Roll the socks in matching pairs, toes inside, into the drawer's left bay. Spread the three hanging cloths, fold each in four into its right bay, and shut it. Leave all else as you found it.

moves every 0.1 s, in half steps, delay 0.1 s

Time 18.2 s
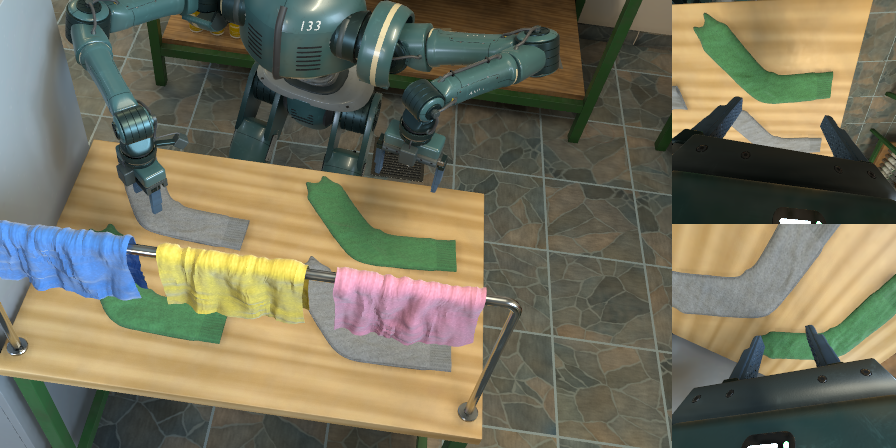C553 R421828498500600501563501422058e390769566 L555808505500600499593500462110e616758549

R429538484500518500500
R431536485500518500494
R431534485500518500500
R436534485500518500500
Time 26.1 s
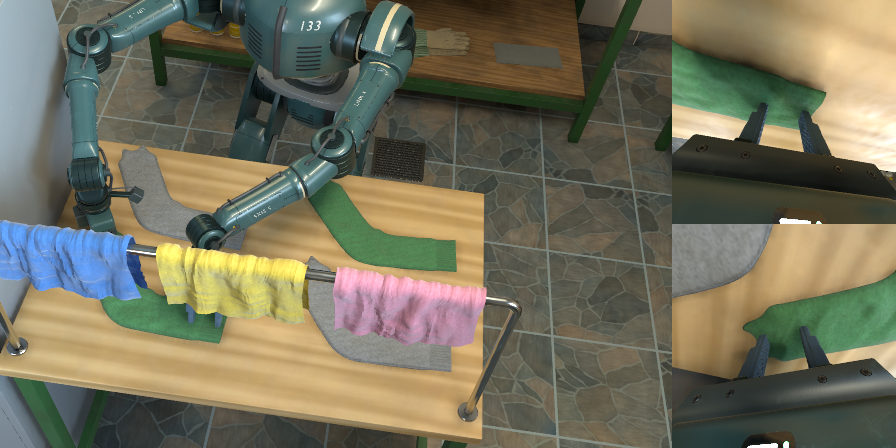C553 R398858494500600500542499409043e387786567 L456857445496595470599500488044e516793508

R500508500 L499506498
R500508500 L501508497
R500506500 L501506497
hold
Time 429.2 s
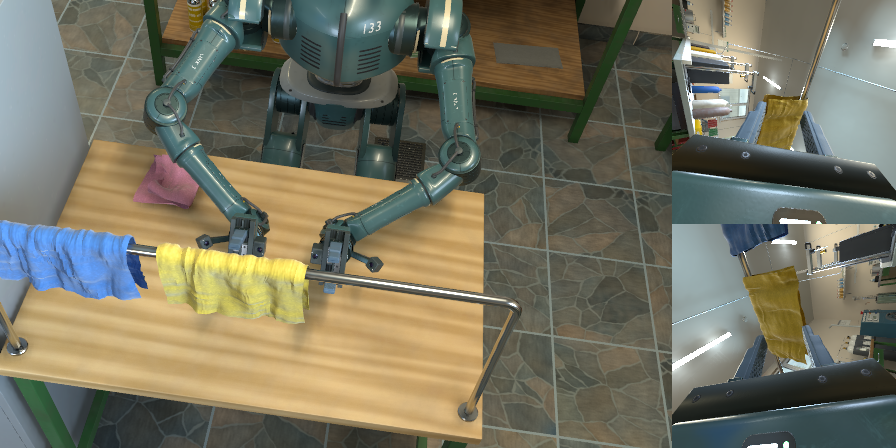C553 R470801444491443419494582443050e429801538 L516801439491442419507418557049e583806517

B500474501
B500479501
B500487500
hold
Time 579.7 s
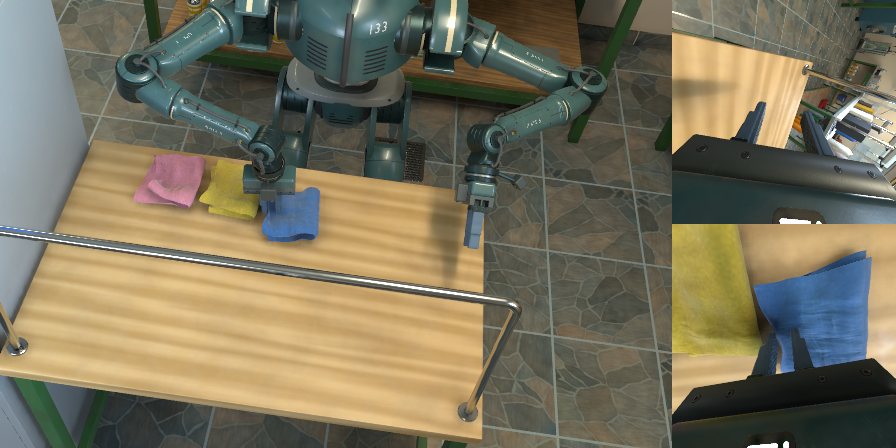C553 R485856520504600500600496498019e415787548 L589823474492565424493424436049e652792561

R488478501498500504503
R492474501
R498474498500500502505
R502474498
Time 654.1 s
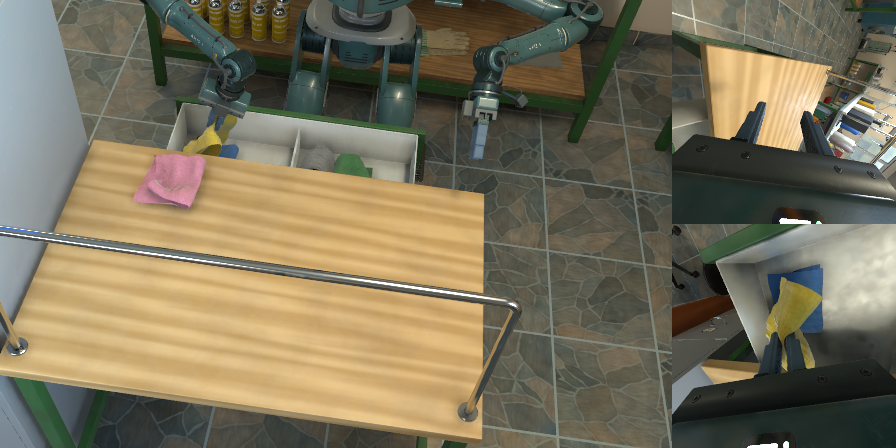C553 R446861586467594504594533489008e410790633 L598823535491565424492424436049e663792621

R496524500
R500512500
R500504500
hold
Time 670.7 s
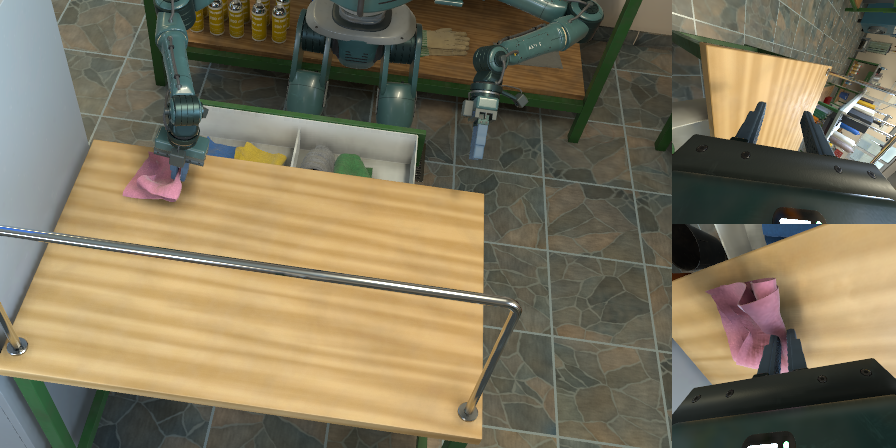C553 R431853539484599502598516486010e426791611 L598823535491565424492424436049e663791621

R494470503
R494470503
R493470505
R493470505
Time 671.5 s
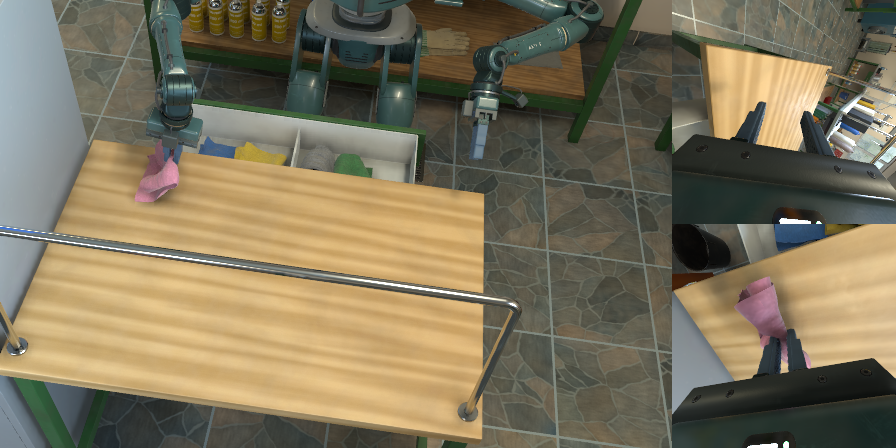C553 R428840540484599502598516486010e423786613 L598823535491565424492424436049e663791621

R501470508
R499470510500498502500
R499472512e493482507 Le500500500
R499472512
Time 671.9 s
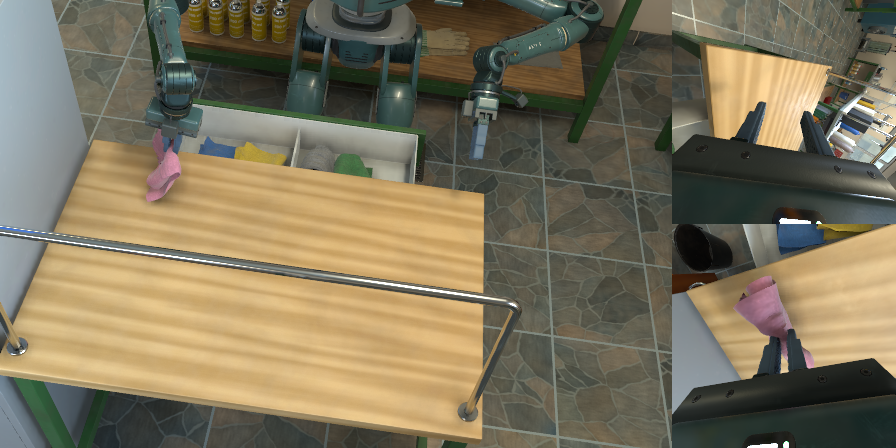C553 R428834542484599502598516486010e422784614 L598823535491565424492424436049e663791621

R501474510
R501480508
R501488506502498502500
hold
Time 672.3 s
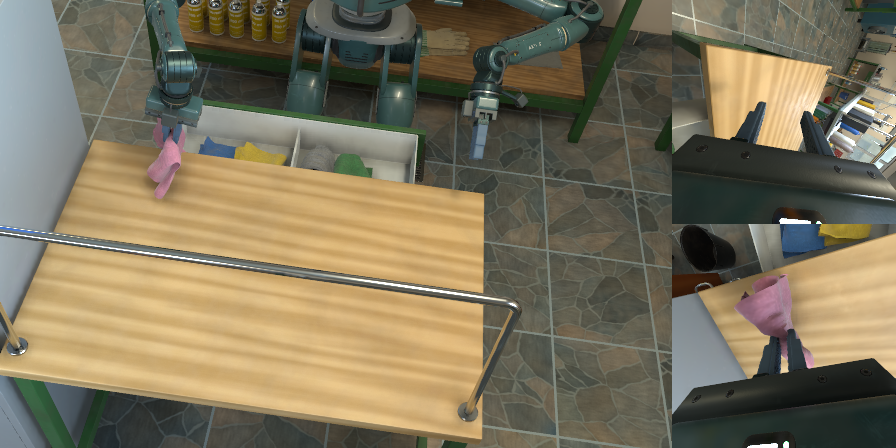C553 R429829544484599502598517487010e420781616 L598822535491565424492424436049e663791621

R500498500500500500500
R500500500
hold
hold
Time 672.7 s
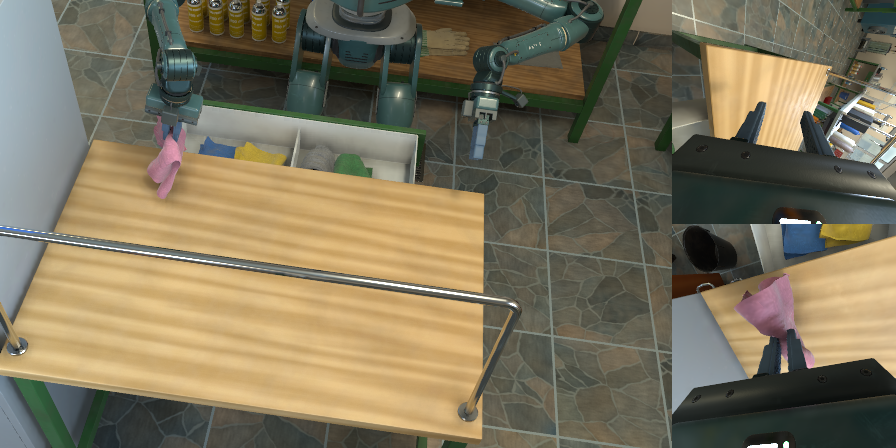C553 R429828545483599503598517487010e420781616 L598823535491565424492424436049e663791621

hold
R504500500
R508502497500498502500
R517502494
R523504493500498504500
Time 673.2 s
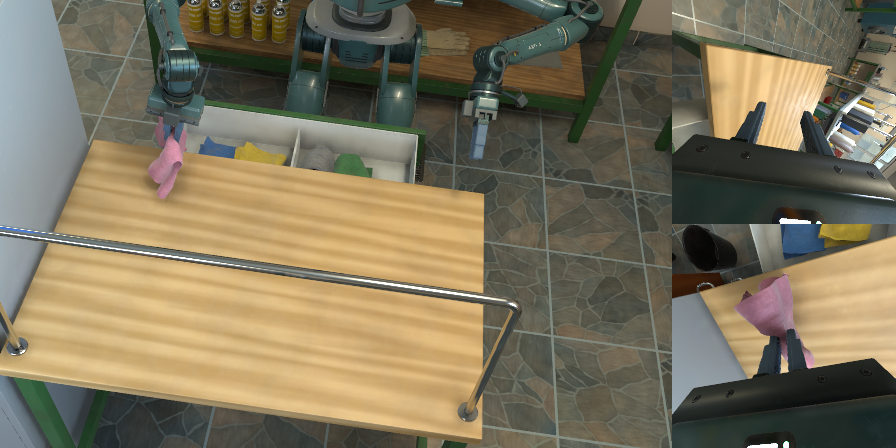C553 R430828544482598502598518488010e421781616 L598823535491565424492424436049e663791621

R527506493
R527508493500498504500
R525508493
R525508493500500504500
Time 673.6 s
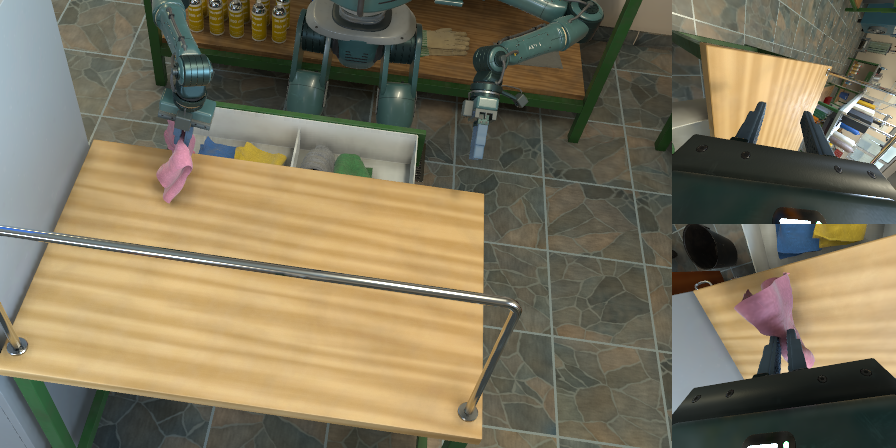C553 R435829543480598502597520489010e423781613 L598823535491565424492424436049e663791621

R525510493
R525512493500500502500
R525514493500500502500
R525516493500500504500
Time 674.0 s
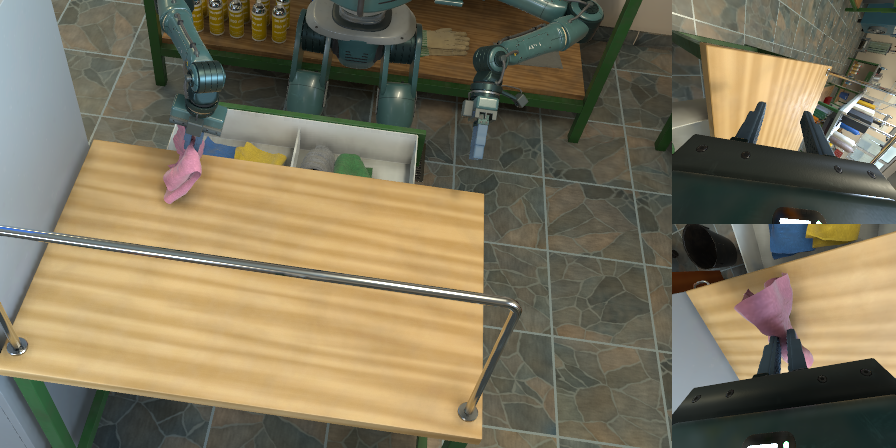C553 R441832541478598503597522489010e426782610 L598823535491565424492424436049e663791621

R523518493
R523518493500500502500
R524518495500500502500
R524516495
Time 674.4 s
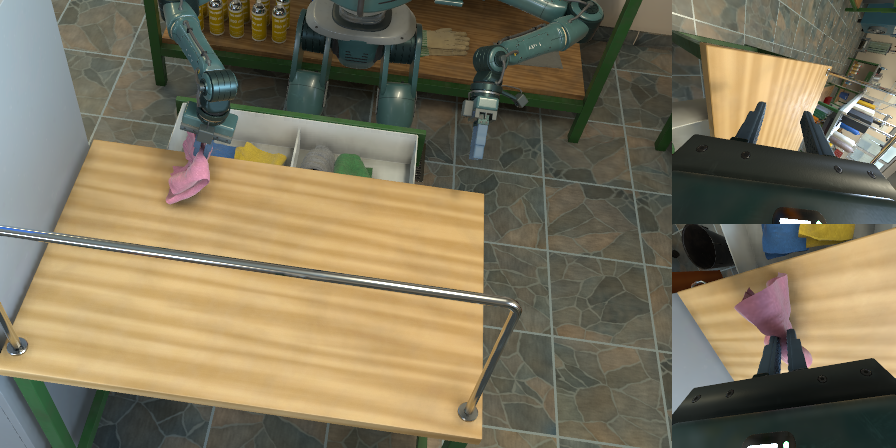C553 R446835540476597503596524489010e429784608 L598823535491565424492424436049e663791621

R523516493500500502500e515500488
R523518493500500504500
R523518493
R523518493
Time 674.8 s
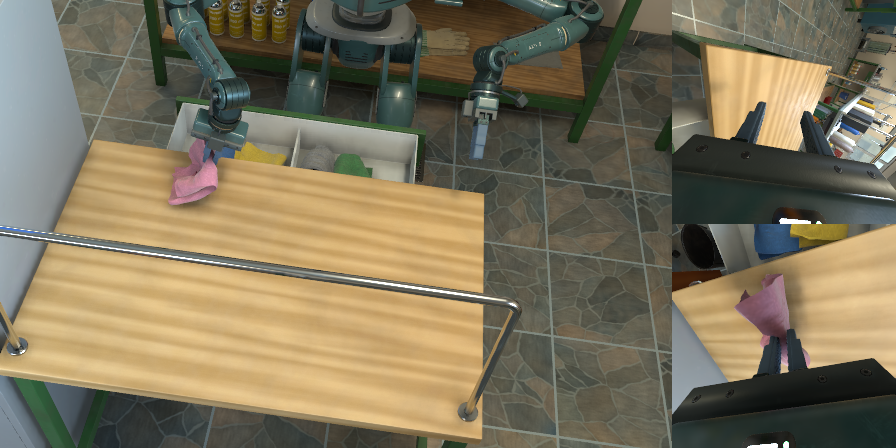C553 R451839539474596503596526489010e432785605 L598822535491565424492424436049e663791621

R523518493500500502500
R522518496
R522520496
R521520494500500502500
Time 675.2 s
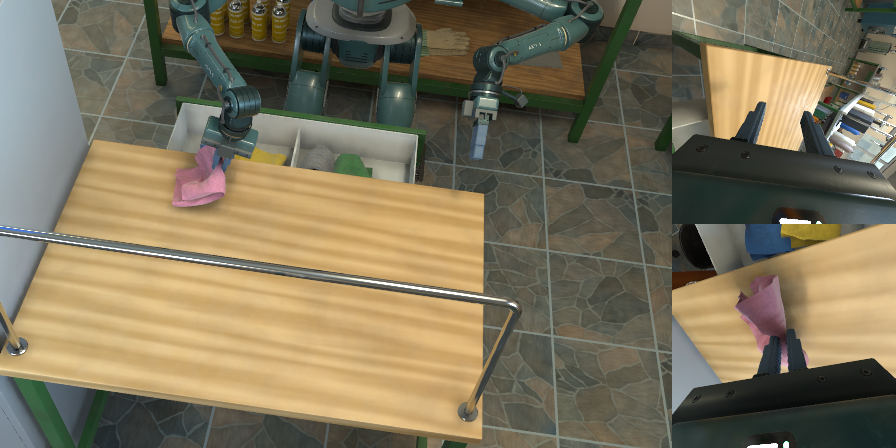C553 R455843538473596503596527489010e436787603 L598823535491565424492424436049e663791621

R521520494
R522520496500500502500
R522520496
R524518495500500502500
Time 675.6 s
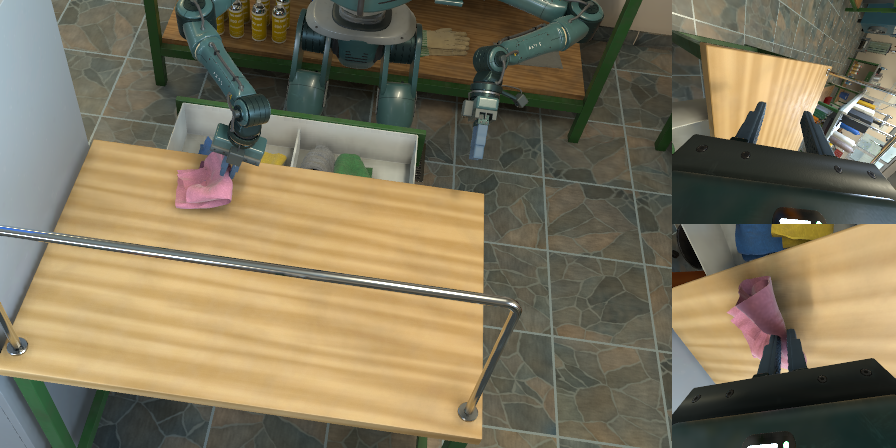C553 R460847536472596504595529489010e439789601 L598823535491565424492424436049e663791621

R522518496
R524518495
R524518495500500502500
R524518495
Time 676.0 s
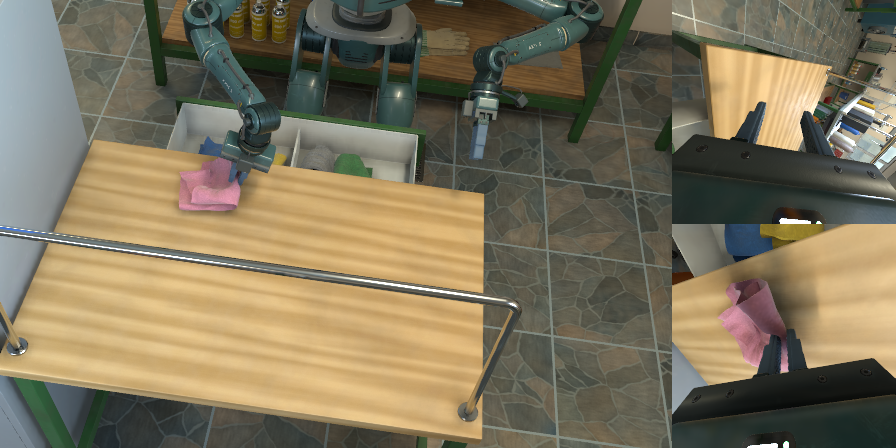C553 R465851535471596504595530489010e443791599 L598823535491565424492424436049e663791621

R522518497
R520516498
R516512496
R512508497500500502500
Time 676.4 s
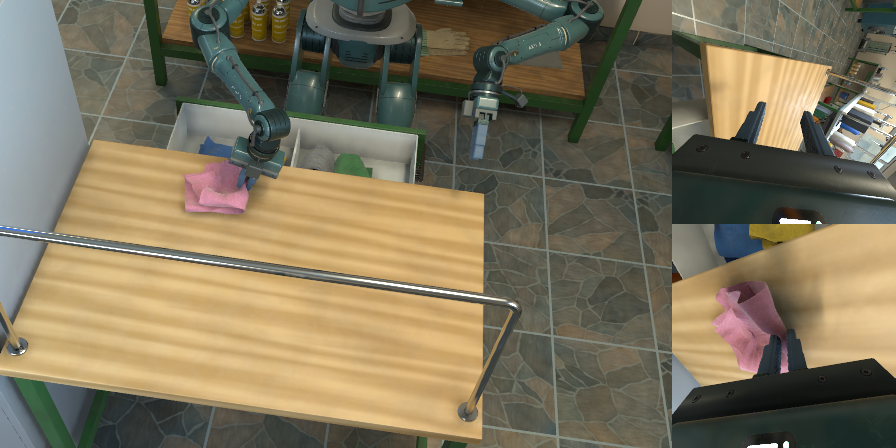C553 R469855535470595504595530489010e447793597 L598823535491565424492424436049e663791621

hold
hold
hold
R500502500500500498500
R502502500500500496510
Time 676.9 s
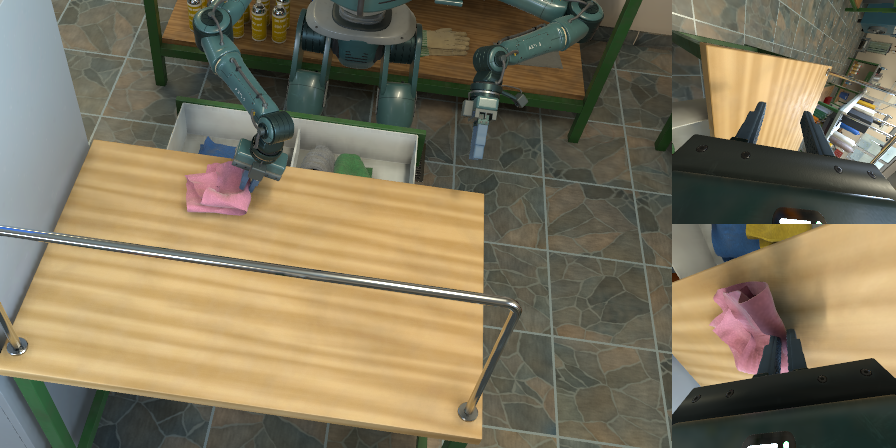C553 R470855534469595504594531489010e449793596 L598823535491565424492424436049e663791621

R504502500499500492500
R506502499499500490507
R508502501497500488500
R510502501497498488509
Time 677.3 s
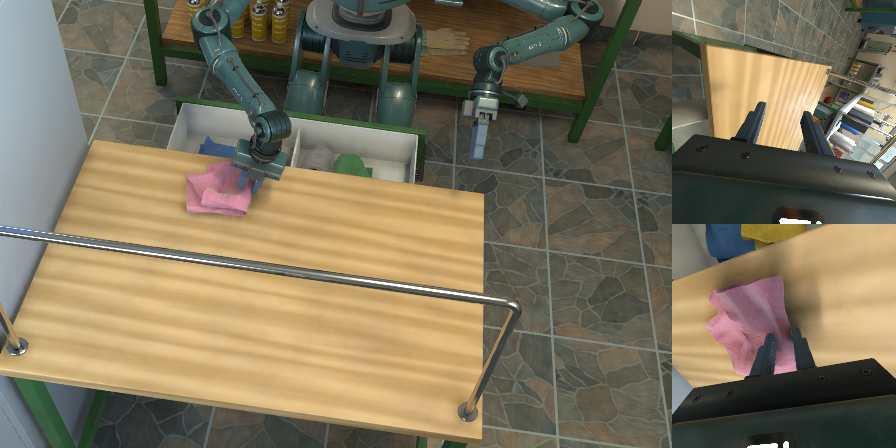C553 R471856534474596504596527489023e448794597 L598823535491565424492424436049e663791621

R510500499499500488500
R510500499499500488509e490494503
R512498499498500486500e490496503
R516492498498500486509
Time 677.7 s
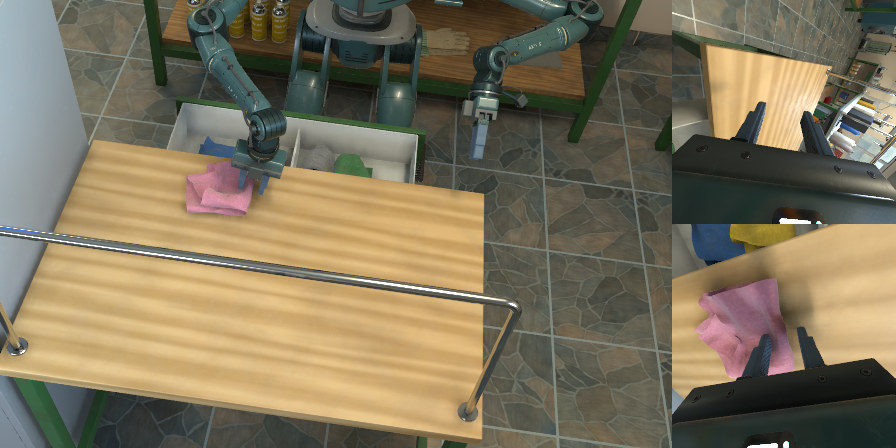C553 R473856534482598502598518489040e445794598 L598823535491565424492424436049e663791621

R516488498498500486500
R514484498499500488500
R508480499499500490500
R504478500499500494500
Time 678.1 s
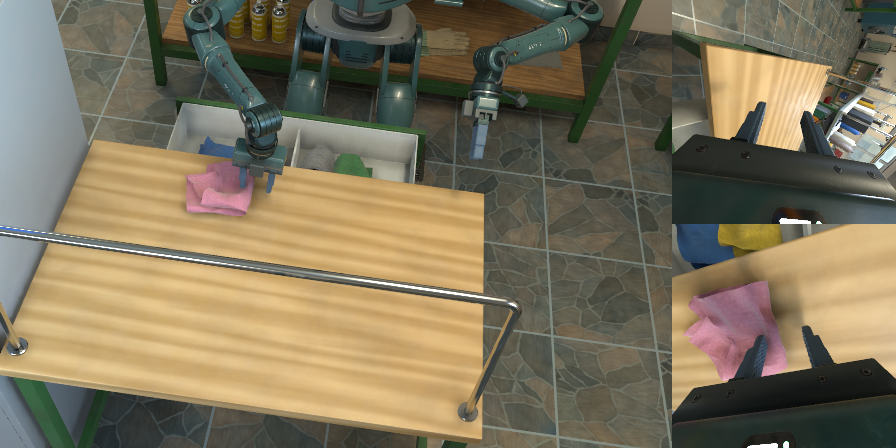C553 R476854534492600501599508489049e443794599 L598823535491565424492424436049e663791621

R500474500499500494500
R500472502
R498468504500500496500
R498464504500500496500
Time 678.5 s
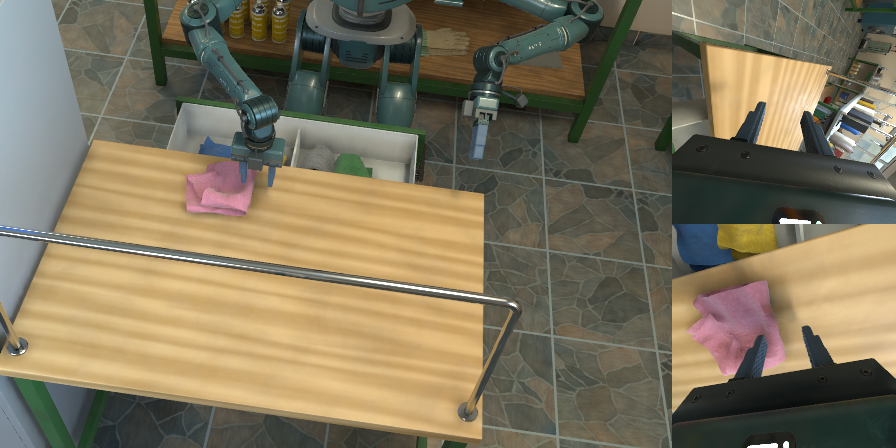C553 R477848534496600500599504489049e442792600 L598823535491565424492424436049e663791621

R496460504500500496500
R494462505500500496503
R494470503500500496500
R496480502
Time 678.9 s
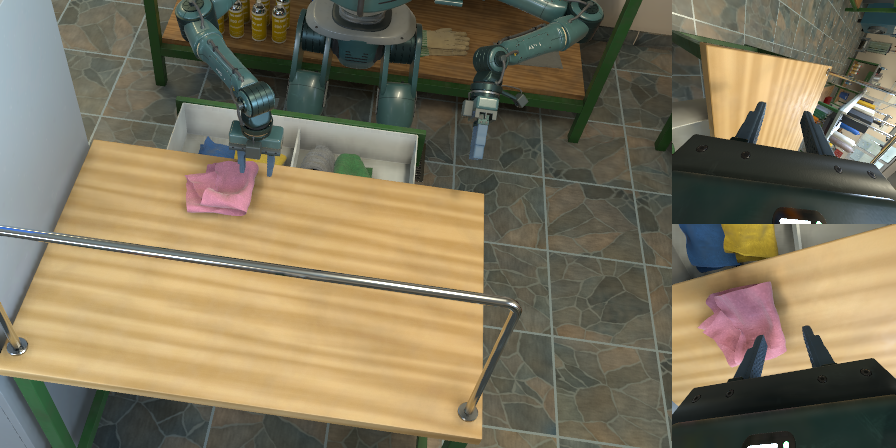C553 R476841535499600500599501488052e439789601 L598823535491565424492424436049e663791621

R498490500
R500496500
hold
hold
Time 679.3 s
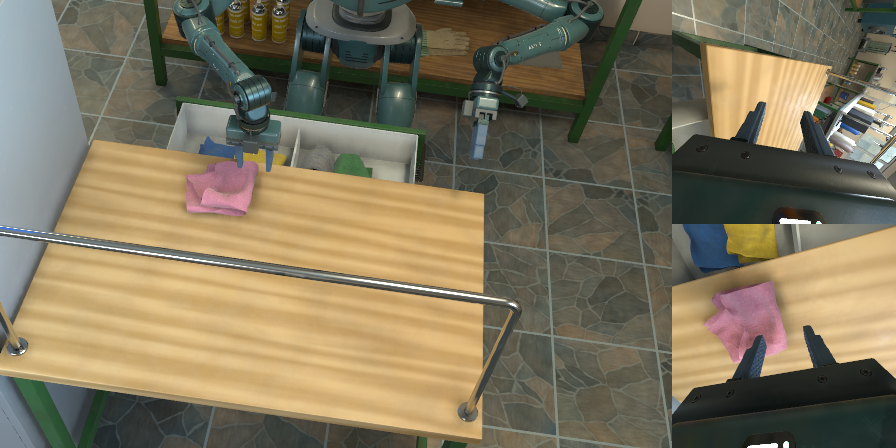C553 R475838535500600499599500489052e438788601 L598823535491565424492424436049e663791621

R494500503500500498500 L488500501500504500500
R488500503499502494497 L472502503502510500496
R477502507499504490500 L448504504502516500500
R469502510498506486496 L430506506502522498493
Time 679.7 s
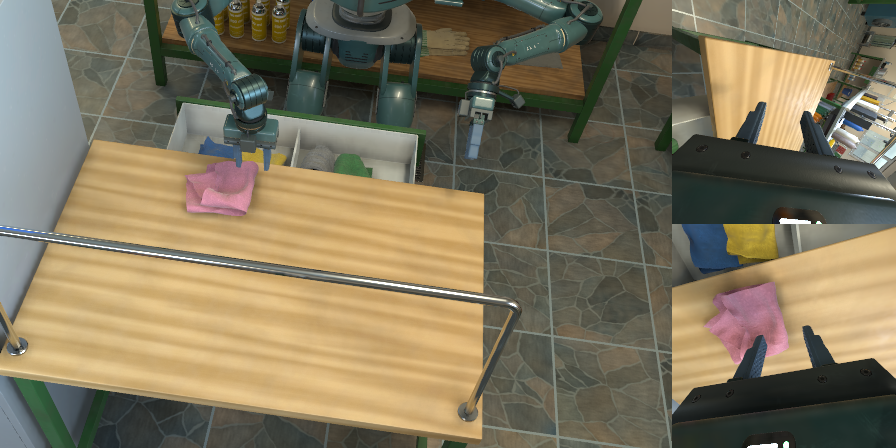C553 R474838536503600499599497488049e437789602 L594823535488565425489424435045e662791620

R465502512498506484500 L416508508504528498500
R463502512496506484500e458502535 L412508508504530500496
R463500512496506484500 L412508508504530500500
R463500512498508484496 L411508510504530500497
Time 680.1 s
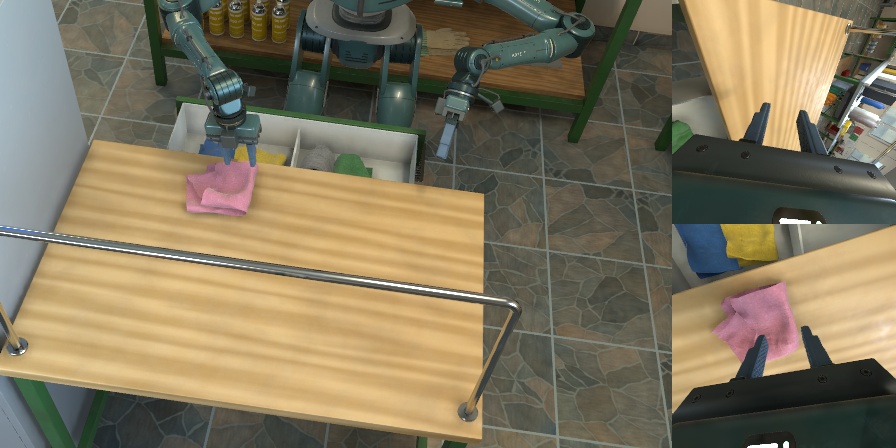C553 R466838538514599497598486484047e429790608 L577825536474567431476426437038e657795612

R465502510498508482500 L411508510502528498500
R465504510498506482500 L409512510502530498496
R465502510496506484500 L409512510504530500500
R465502512496506484496 L409510510504530500500e448506454
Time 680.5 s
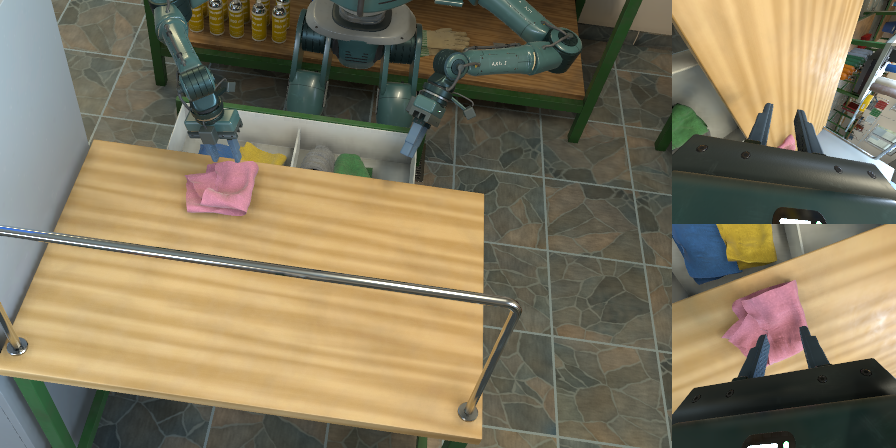C553 R459838541526596494594474479043e423792614 L558827538461569439461428443031e649799602

R465502510496506484500 L411510510504528498500e444506454
R463504510496506484500 L411512510504526498497e443506456
R461504511496508484500 L408512508504524498500
R459508511496506484497 L406512509502524496500
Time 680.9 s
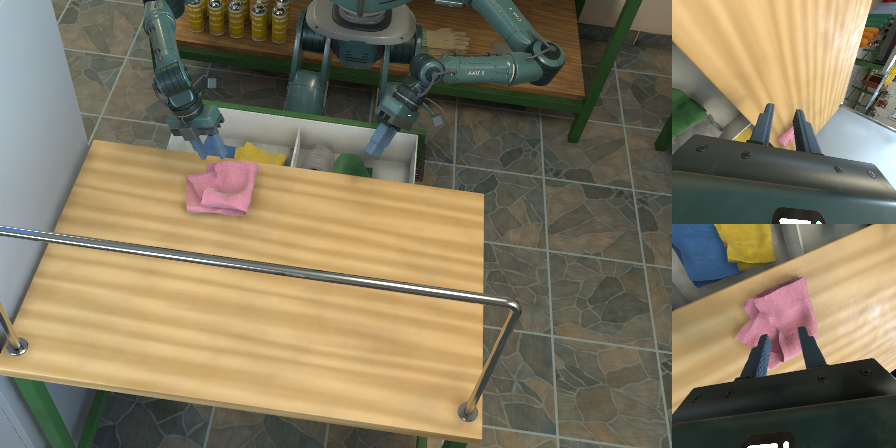C553 R451839543536593490589462476039e417794621 L538829540451572451449430449028e637800593

R459510511494506485500 L405512511502524496500
R459512511494506485500 L405514511502524496500
R457512511494506487500 L404514509502524496500
R459514509494506487497 L406516509504522496497
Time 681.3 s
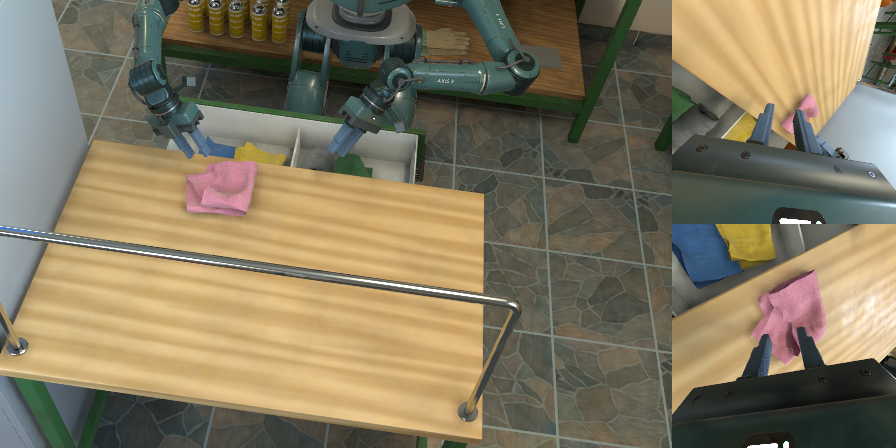C553 R443841545546587484583452473036e413796628 L518832542446574461439433458028e621802584

R461516509496508484500 L405516511504522496500
R465518508496508484500 L405516511502524498495
R471520507494506485500 L407518511502524498500
R475522507494506487497 L411522510502524496496
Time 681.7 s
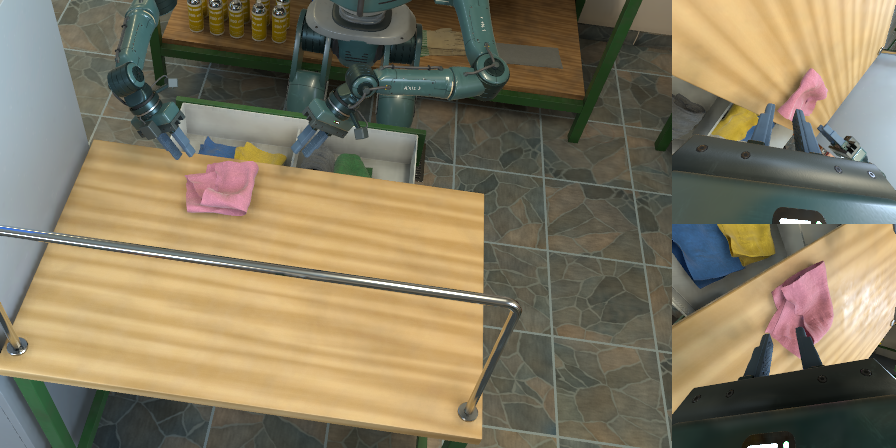C553 R435845547554581479576442471033e411798633 L498836544442577472431436468023e604802579

R482522504494506487500 L413524510502524496500
R490524501494506487500 L417526510502522496500
R498528498497506490500 L423534509502518498500
R502532496 L429540510500516500500
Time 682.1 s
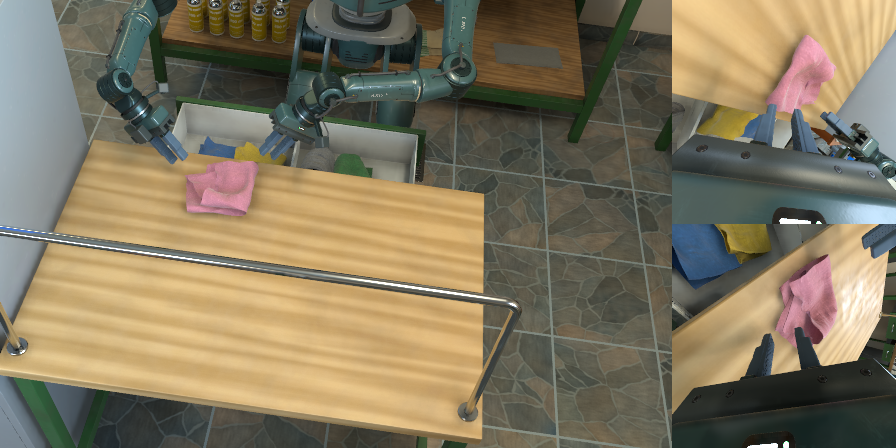C553 R432849548561575473569434470030e411801636 L480841546441579483424439479022e585803579

R506528495500502500500 L448538506500510502500
R504520496 L468526504500506502500
R502510498 L486512502
hold
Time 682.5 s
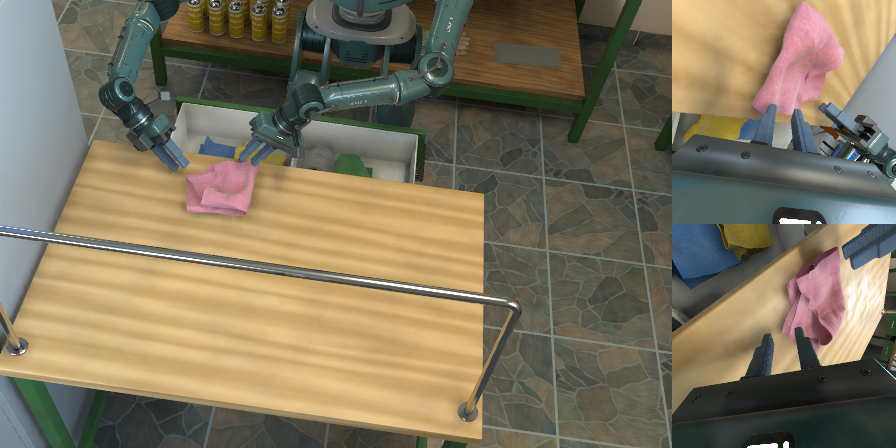C553 R432855547561574472568433469030e411804636 L470848548439579488423438484022e573806582

R500500500
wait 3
L500504500
L500508500
L502512500
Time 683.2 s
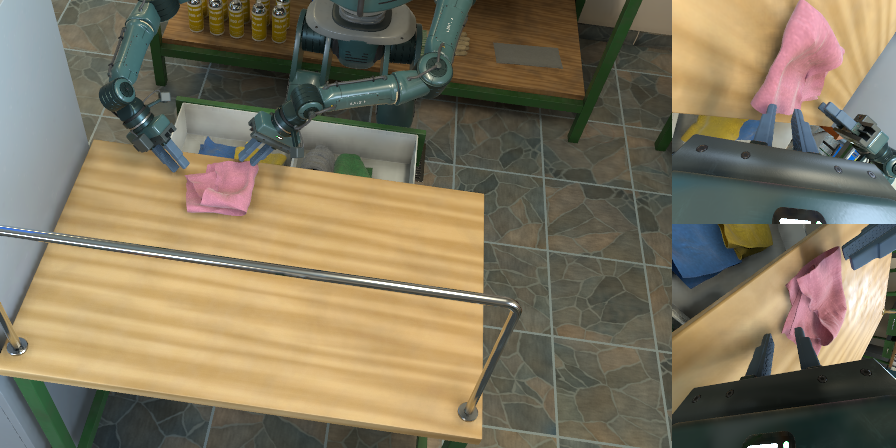C553 R432855547561574472568433469030e412804635 L470848548439579488423438484022e573806583

L502512500
L502512500
L500512500500500498500
L500512500
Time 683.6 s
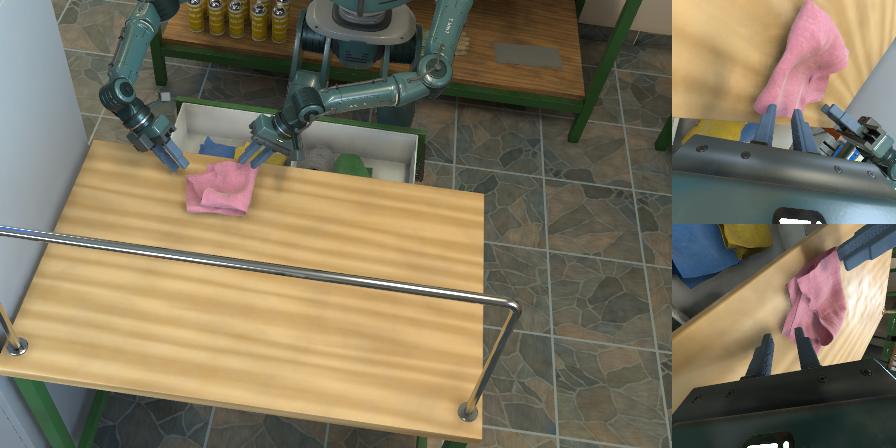C553 R432855547561574472568433469030e412804635 L470851548439579488423438484022e573807583

L500512500
L502512500
L500510500e502498500
L500508500
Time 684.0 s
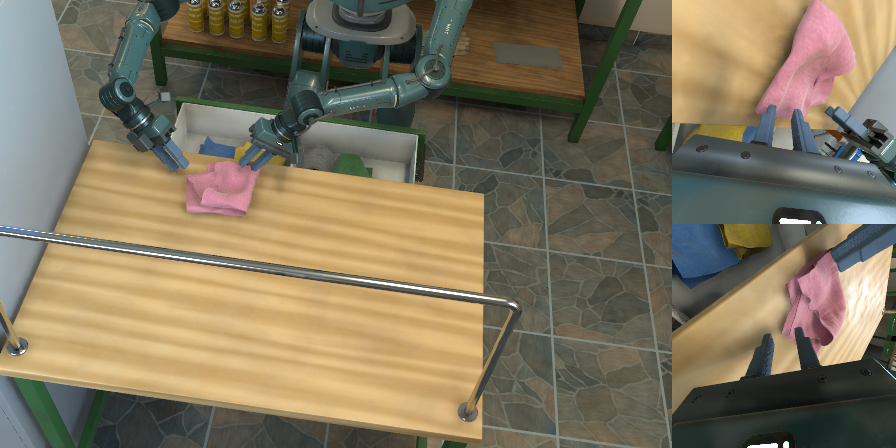C553 R432855547561574472568433469030e412804635 L470853548440579488422439484022e572808583

L500506500
L502508500500502500500
L502508500
L502508500
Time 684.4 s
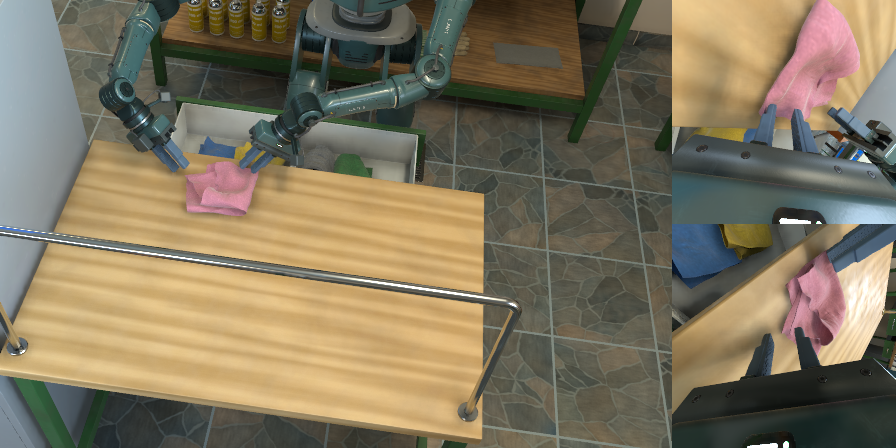C553 R432855547561574472568433469030e412804635 L470855548440579488422439485022e572808583

L500508500
L500508500
L500508500
L500500500
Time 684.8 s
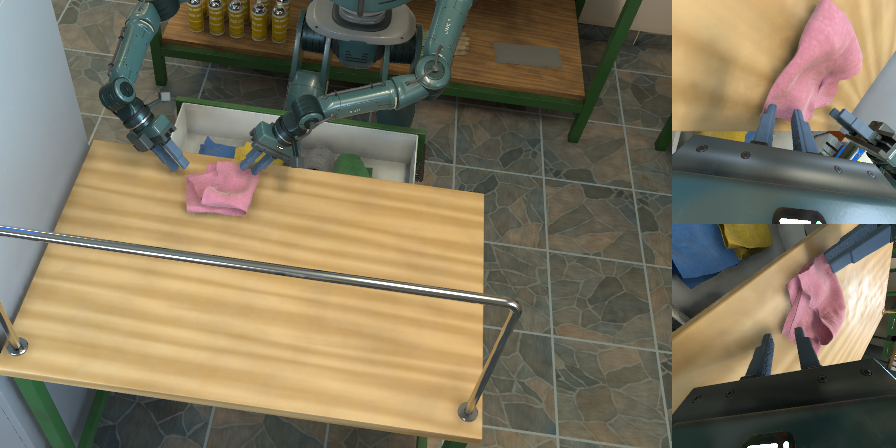C553 R432855547561574472568433469030e412804635 L470856548440579488423439485022e572809584

hold
hold
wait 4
R502502498
R506506497500500498500 L500502500
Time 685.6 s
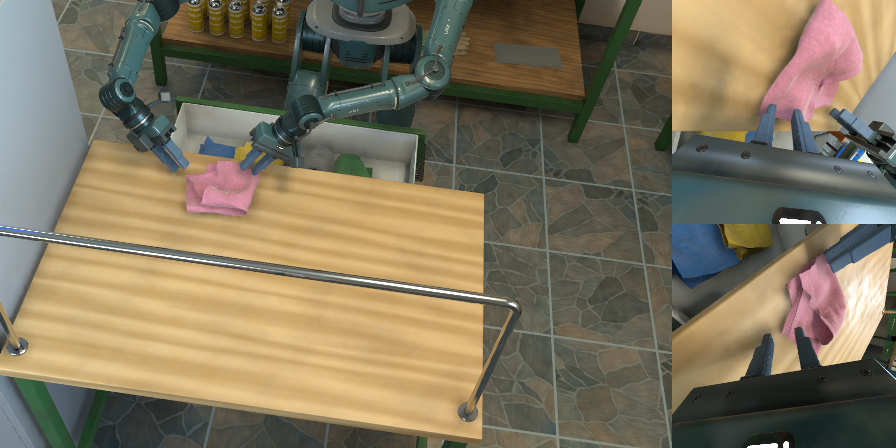C553 R432855547561574472568433469030e412804635 L470856548440579488422439485022e572809584

R509508495
R511506495500500498500
R513502494500502498500
R513502494498502498500
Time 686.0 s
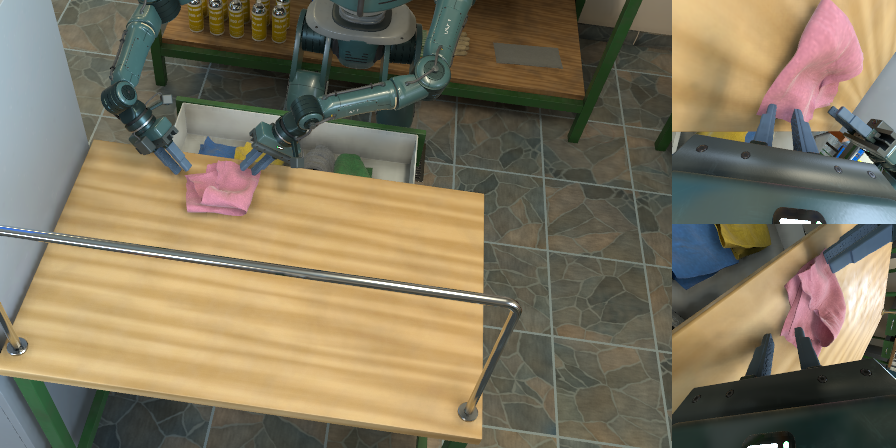C553 R434856546562574472567432470030e412805635 L470856548440579488422439485022e572809584

R515500492498500498500
R515500492
R515500492500500498500
R515500494
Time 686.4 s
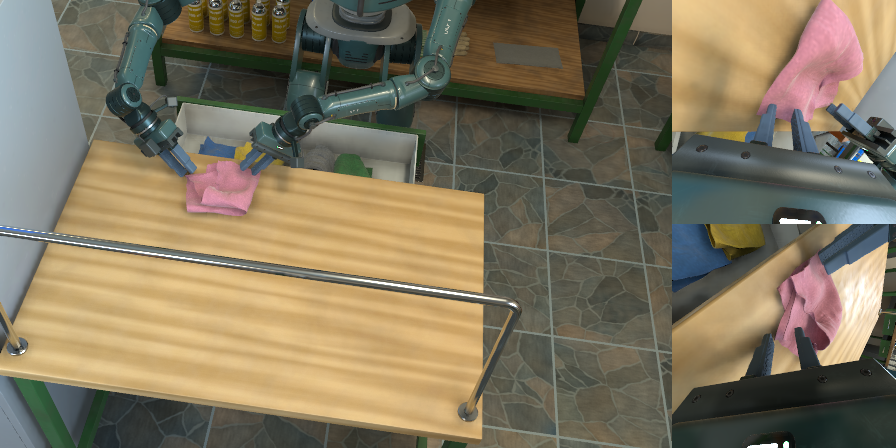C553 R437856544562573471566431470030e413806634 L470856548440579488422439485022e572809584

R517500492
R517502492
R515502492500500500497
R513500494500500500497
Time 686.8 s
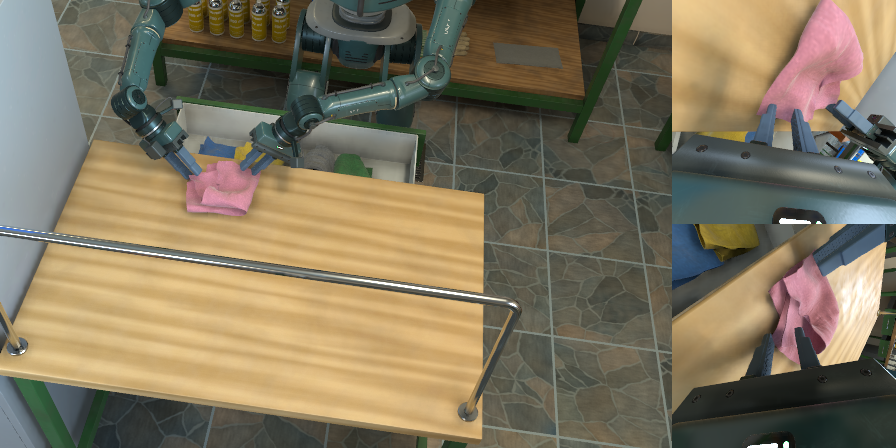C553 R441856543563572471566431470030e414806633 L470856548440579488422439485022e572809584

R513500494
R511500495
R508500497
hold
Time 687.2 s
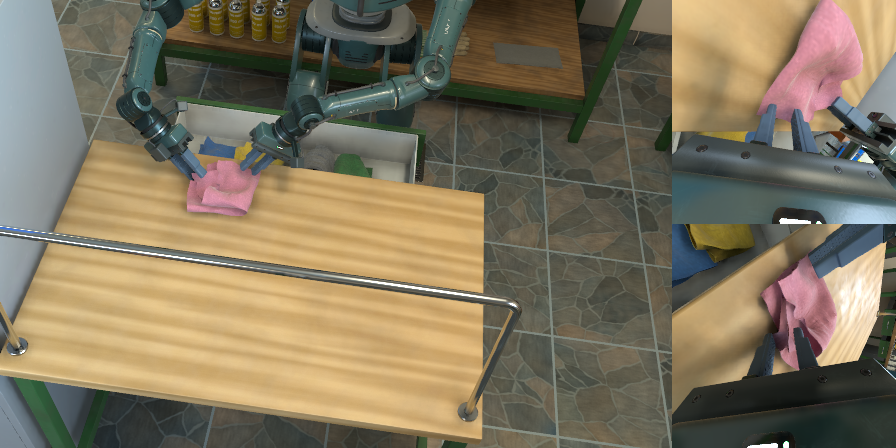C553 R443856542563572471566431470027e414807632 L470856548440579488422439485022e572809584

hold
hold
R500500500500500500495
L500502500
hold
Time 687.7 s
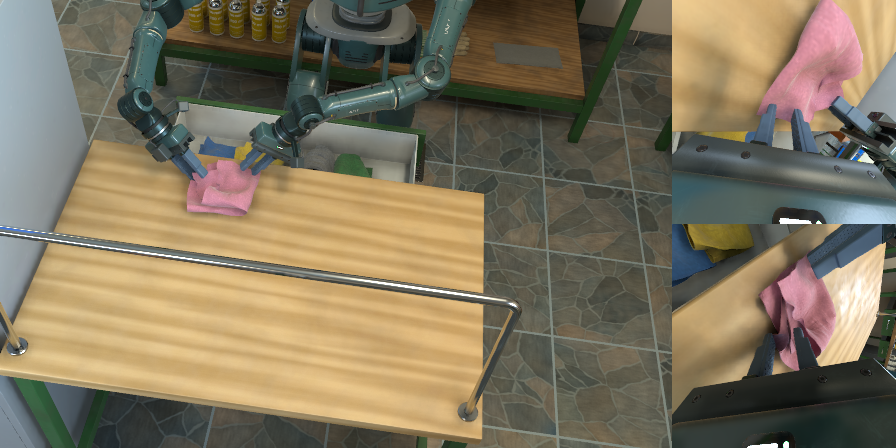C553 R444856542563572471566431470024e414807632 L470856548440579488422439485022e572809584

hold
R500502500500500500494
hold
hold
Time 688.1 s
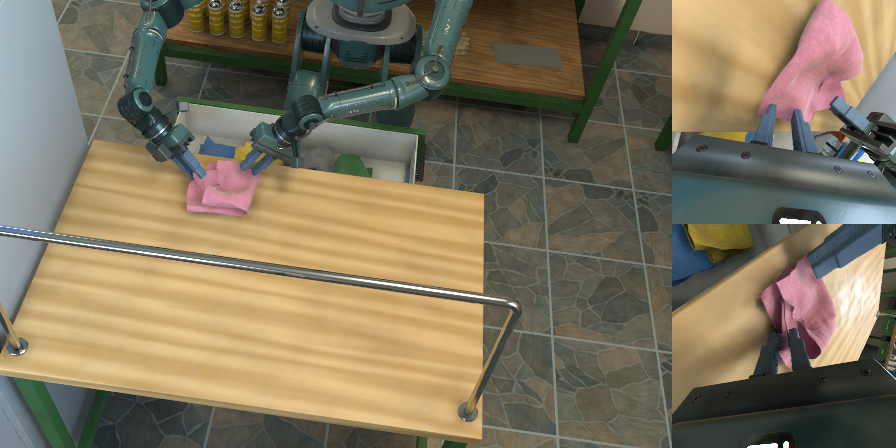C553 R444856542563572471566431470016e414807632 L470856548440579488422439485022e572809584

hold
R500500500500500500494 L500502500
hold
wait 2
R498502500500500500497
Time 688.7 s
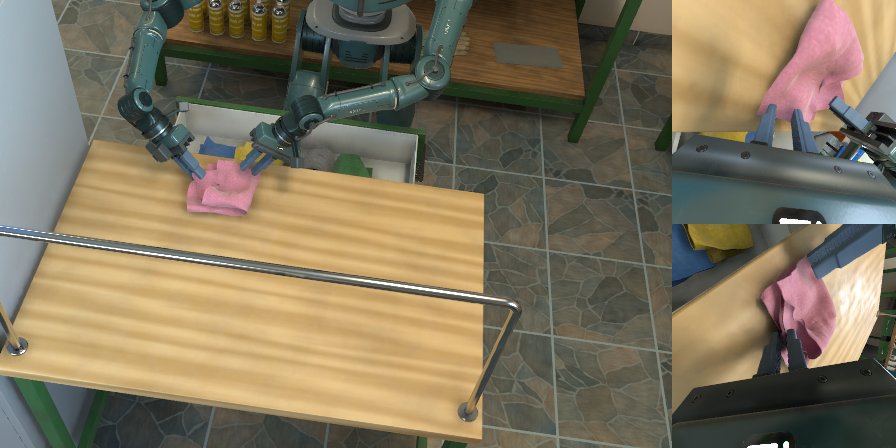C553 R444856542563572471566431470010e414807632 L470856548440579488422439485022e572809584

hold
L500504500
hold
R500500498500500500495
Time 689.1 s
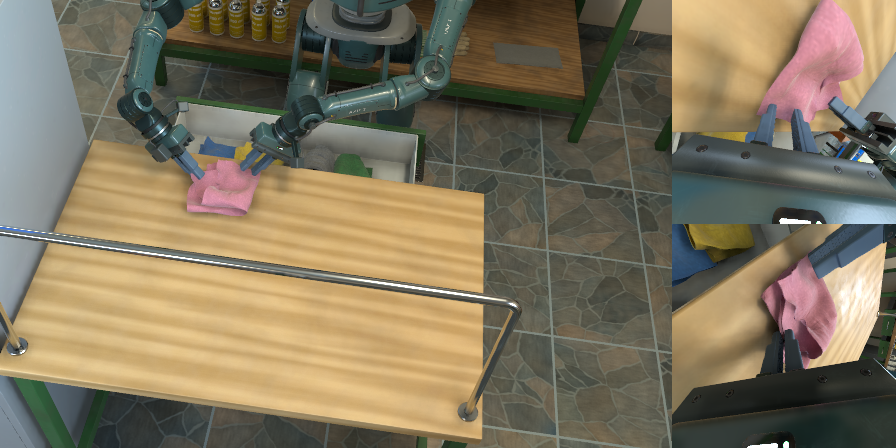C553 R443856542563572471566431470005e414807632 L470856548440579488422439485022e572809584

hold
R500502500
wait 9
R500500500500502498500
R500498502
